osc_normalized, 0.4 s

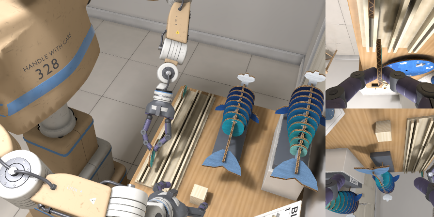R 543 -161 209, 11 74 -67, -99 15 0, 89, tips 0 -53 146, 0 53 146. L 368 19 101, 11 -70 -71, 99 16 0, 0, tips 0 9 145, 0 -8 146. Base. Camera 678 -601 1007, -28 63 -73, 91 41 0

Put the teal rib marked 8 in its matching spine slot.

[-0.001, 0.003, 0.001, 0.000, 0.000, 0.000, -0.42, 0.000, 0.000, 0.000, 0.000, 0.000, 0.000, 0.164, 0.187, 0.152, 0.003, 0.002, 0.429, 1.00, 0.000, 0.000, 0.000, 0.000, 0.000, 0.000, 0.000, 0.000, 0.000]
